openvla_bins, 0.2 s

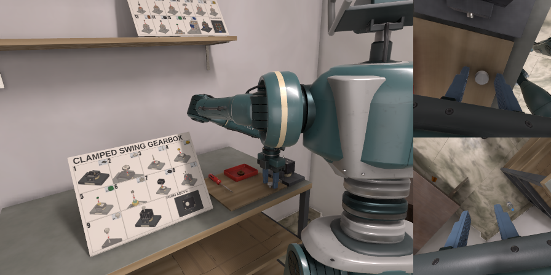R 637 23 964, 6 95 30, -100 4 5, 41. L 263 187 1024, 6 95 31, 52 24 -82, 43. Base. Camera 530, -6 -95 -30

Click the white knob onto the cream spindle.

128 128 128 128 128 128 94 128 127 128 128 128 128 11 128 128 128
